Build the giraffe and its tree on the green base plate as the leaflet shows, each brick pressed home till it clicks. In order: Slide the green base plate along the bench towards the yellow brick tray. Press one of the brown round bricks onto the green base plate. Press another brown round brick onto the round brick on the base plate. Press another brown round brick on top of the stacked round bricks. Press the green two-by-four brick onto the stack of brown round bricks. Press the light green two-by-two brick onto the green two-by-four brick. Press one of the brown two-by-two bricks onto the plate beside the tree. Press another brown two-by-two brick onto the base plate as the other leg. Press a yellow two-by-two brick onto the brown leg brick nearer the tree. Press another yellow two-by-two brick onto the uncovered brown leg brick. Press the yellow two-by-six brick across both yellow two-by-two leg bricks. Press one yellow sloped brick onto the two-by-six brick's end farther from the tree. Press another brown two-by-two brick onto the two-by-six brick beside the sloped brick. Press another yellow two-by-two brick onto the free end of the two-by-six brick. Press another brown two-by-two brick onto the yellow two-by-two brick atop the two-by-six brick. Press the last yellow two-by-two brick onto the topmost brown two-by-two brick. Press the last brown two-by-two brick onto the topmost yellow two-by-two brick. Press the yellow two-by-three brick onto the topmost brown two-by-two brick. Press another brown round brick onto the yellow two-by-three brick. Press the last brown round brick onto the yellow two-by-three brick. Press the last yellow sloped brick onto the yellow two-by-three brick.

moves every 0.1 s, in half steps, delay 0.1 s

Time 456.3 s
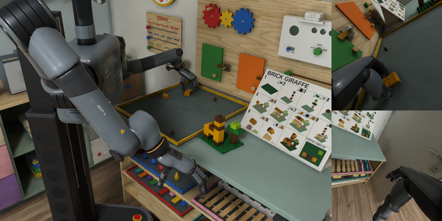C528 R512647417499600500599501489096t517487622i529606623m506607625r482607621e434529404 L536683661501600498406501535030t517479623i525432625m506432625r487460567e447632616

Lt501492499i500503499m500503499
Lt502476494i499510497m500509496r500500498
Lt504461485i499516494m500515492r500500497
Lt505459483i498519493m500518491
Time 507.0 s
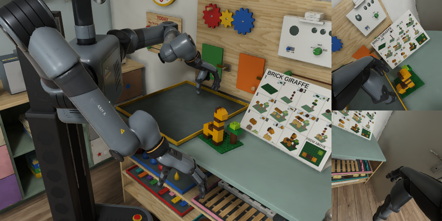C528 R512647417499600500599501489096t517487622i529606623m506607625r482607621e434529404 L543623531501600500415500448062t517492623i527414625m506414625r487460566e506589607

hold
hold
hold
hold
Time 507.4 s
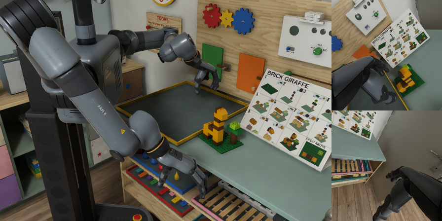C528 R512647417499600500599501489096t517487622i529606623m506607625r482607621e434529404 L543623531500600500415500448062t517492623i527414625m506414625r487460566e506590607

hold
hold
hold
hold
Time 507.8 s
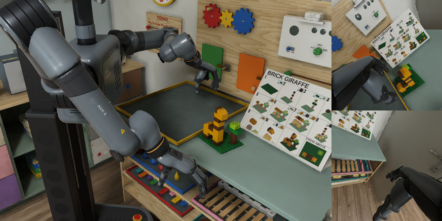C528 R512647417499600500599501489096t517487622i529606623m506607625r482607621e434529404 L543623531499600500415500448062t517492623i527414625m506414625r487460566e506590607

hold
hold
